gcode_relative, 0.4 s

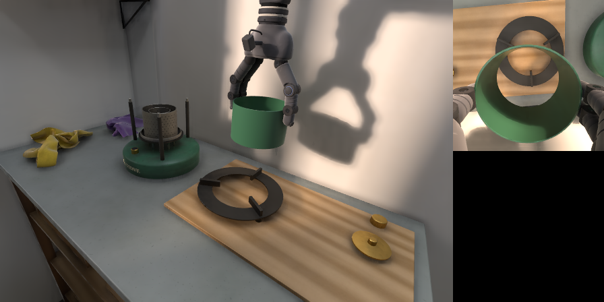R 762 -103 1088, 0 0 -100, 19 98 0, 130, tips 0 -79 177, 15 74 178, -15 74 178. Camera 266 -331 1239, 75 48 -45, 56 -82 6

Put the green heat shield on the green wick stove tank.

G91 G1 X-8.8 Y87.7 Z28.7 A0.0 B0.0 C0.0 S115.7
